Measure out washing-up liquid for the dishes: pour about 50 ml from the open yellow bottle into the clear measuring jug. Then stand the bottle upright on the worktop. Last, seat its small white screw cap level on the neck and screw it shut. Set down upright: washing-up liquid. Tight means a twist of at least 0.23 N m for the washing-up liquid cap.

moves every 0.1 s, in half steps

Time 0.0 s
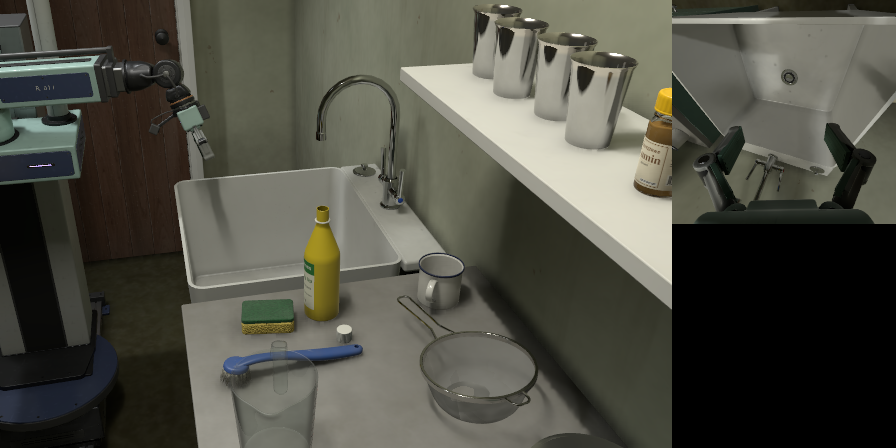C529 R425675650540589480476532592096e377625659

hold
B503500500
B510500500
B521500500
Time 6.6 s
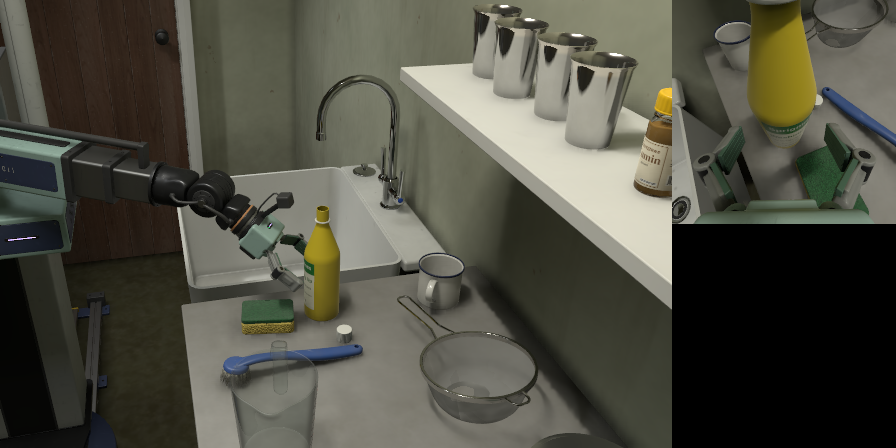C529 R496673513577560480475500403096e429638530

R554500486
R533500491
hold
hold
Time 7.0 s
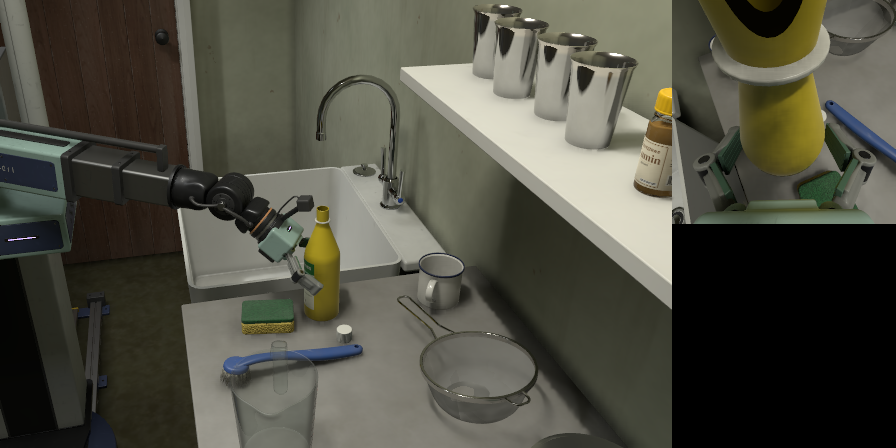C529 R502673512577560480475500403096e433638529

hold
R500500500500500500463
hold
hold
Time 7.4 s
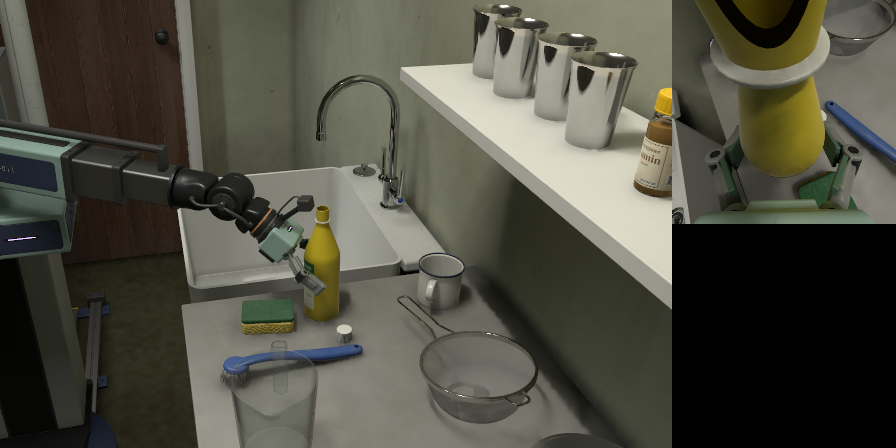C529 R502673512577560480475500403073e433638529

hold
hold
hold
R500496500500500500495
R498476499
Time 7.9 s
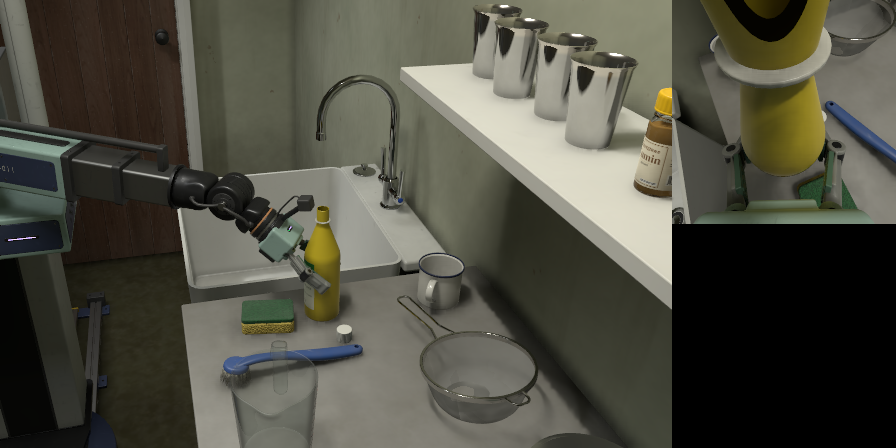C529 R502673512577560480475500403064e433638529

R497450497503500499500
R491418484506502500500
R481400465513504500500
R468402435522506504500
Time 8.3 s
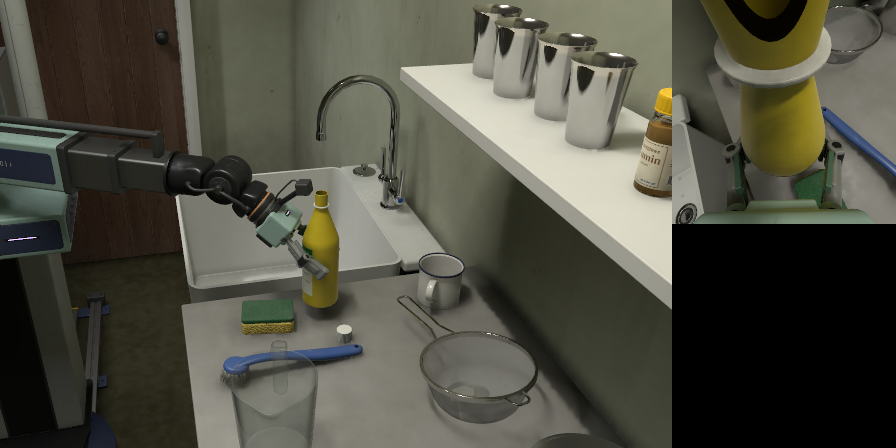C529 R500660508577562482474504404064e432624523

R456418409530508505500
R448440392536510507500
R445454384538510506500
R442462381540510508500
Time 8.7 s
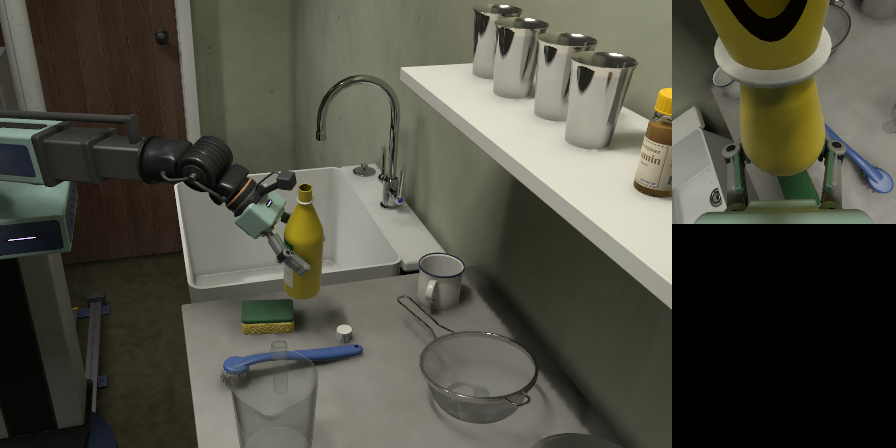C529 R492651492574567490469520407064e428616508

R443464381541510509500
R448470387543510510500
R457476397546510508500
R469488416547506506500
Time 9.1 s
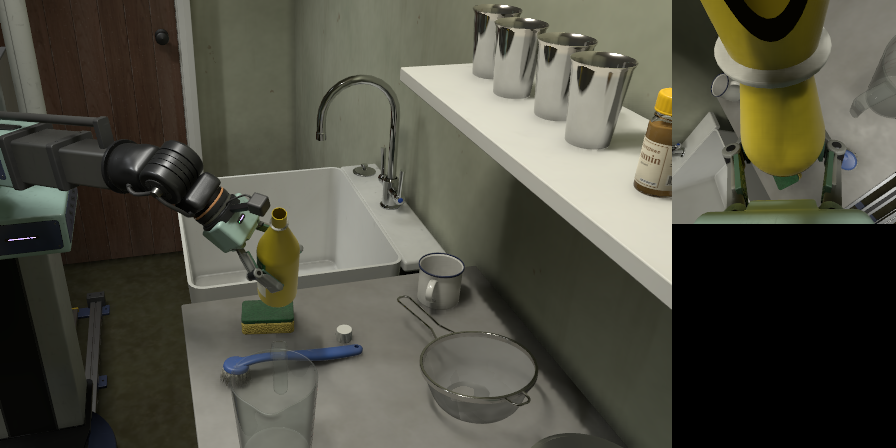C529 R483645473570571504463541417064e423609484

R482498434549504507500
R491508454549502507500
R499512468549502507500
R501516479547500506500
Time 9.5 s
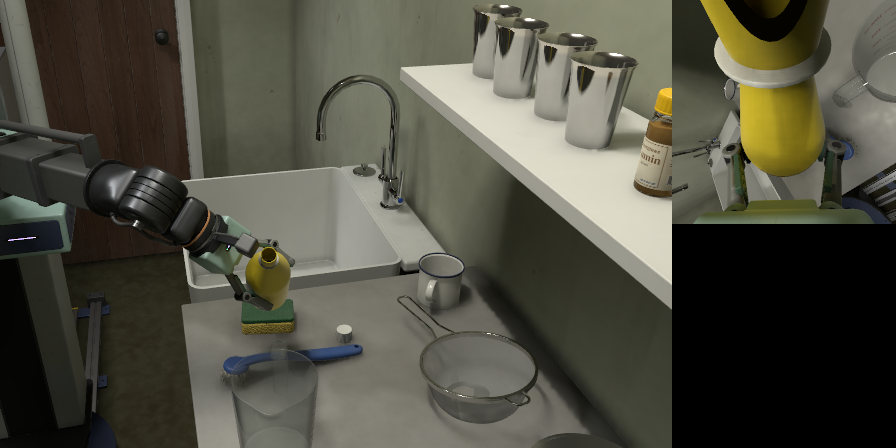C529 R481646463567570523459562433064e424610466

R501516485545500506500
R499514491540500506500
R500514494537500505500
R501510498530500505500
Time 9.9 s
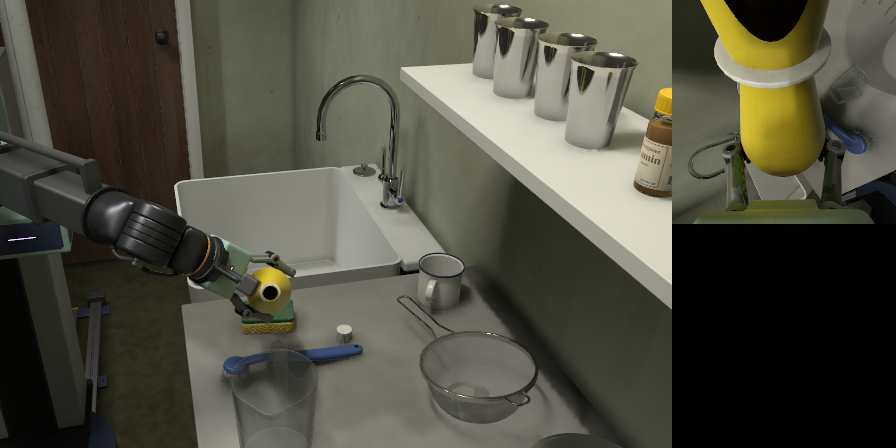C529 R482649462565565540457575450064e426615455

R501510498525500503500
R498506499516500502500
hold
hold
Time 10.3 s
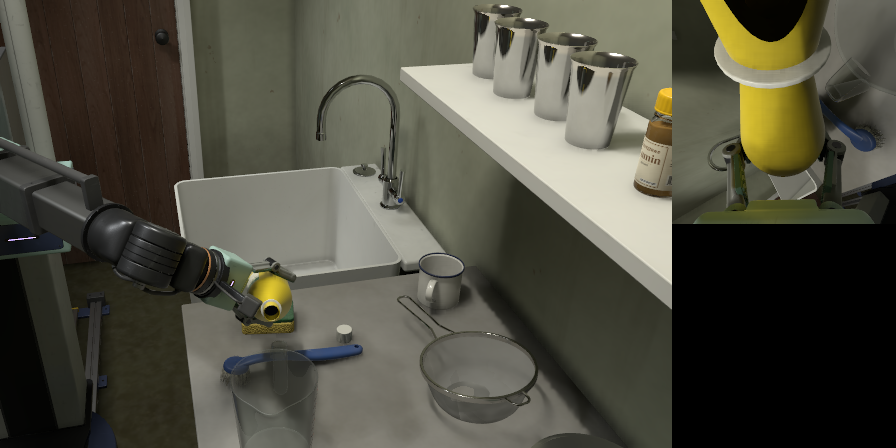C529 R482651461564560547456579459064e427618451

hold
hold
hold
hold
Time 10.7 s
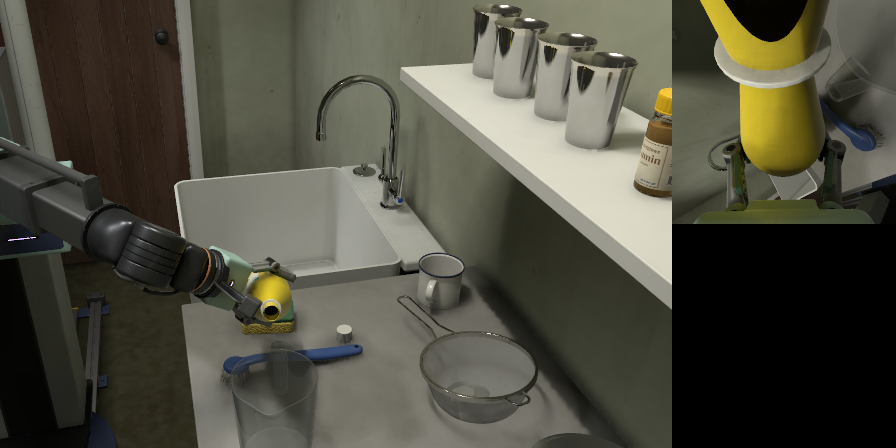C529 R482651461564560547456579459064e427618451

R499496502
hold
hold
hold
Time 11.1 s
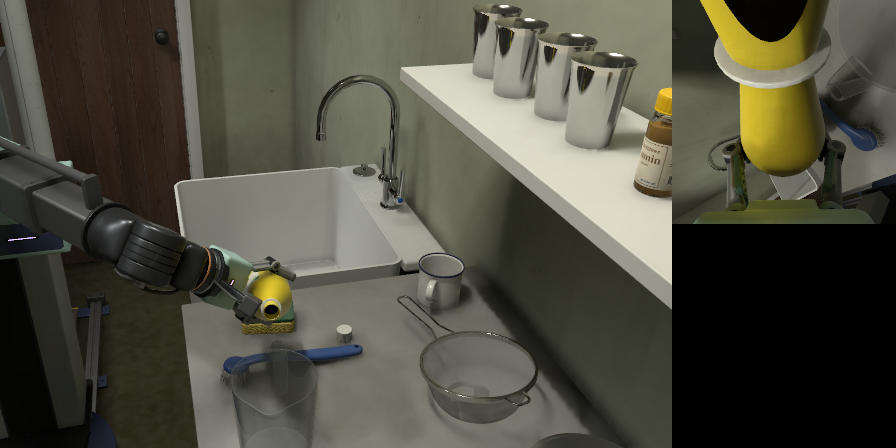C529 R482651462564560547456579459064e427618451

hold
R498496493512500502500
R498492489522500504500
R497488484528500504500
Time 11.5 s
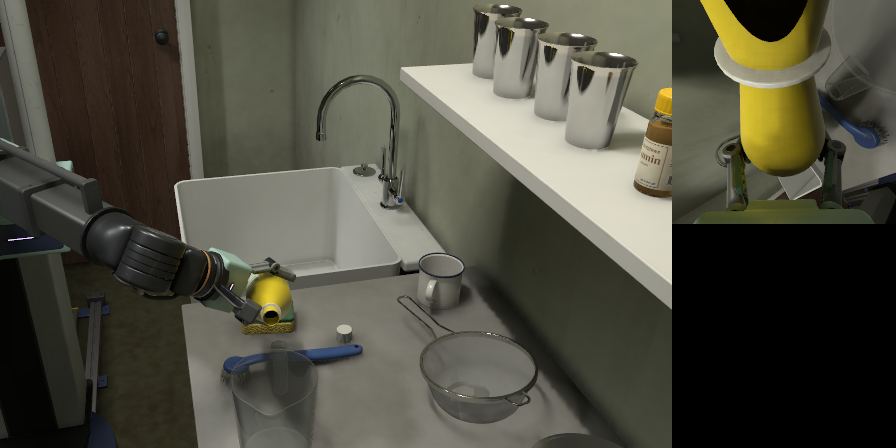C529 R482650460563558552454582465064e427619449

R497488484528498504500
R499486485526498503500
R500488487524500505500
R501492492
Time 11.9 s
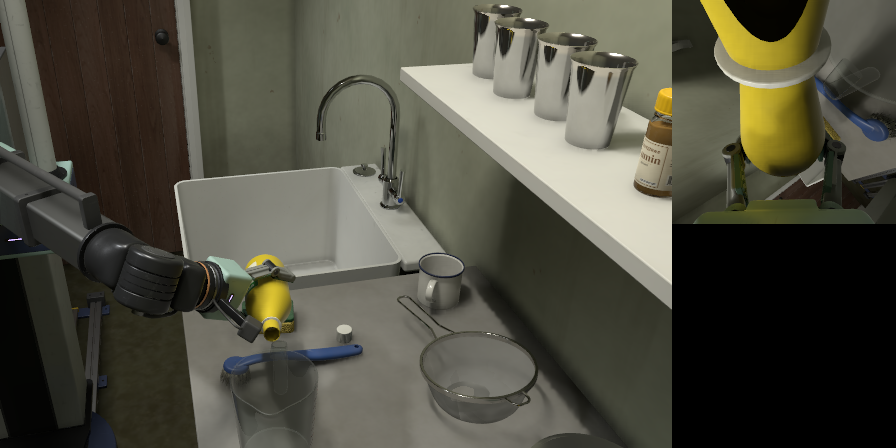C529 R482648458562551560453585477064e429620442

hold
hold
hold
hold
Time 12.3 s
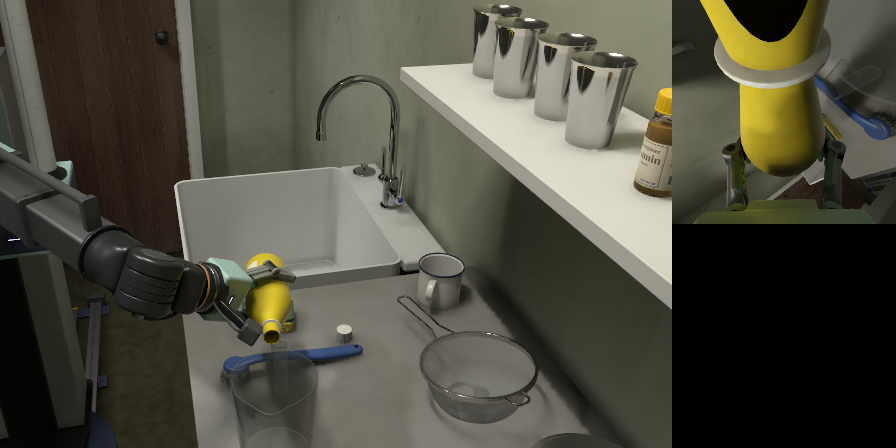C529 R482648458562550561452585478064e429621441

R499494502504500499500
R499490502508500501500
hold
hold
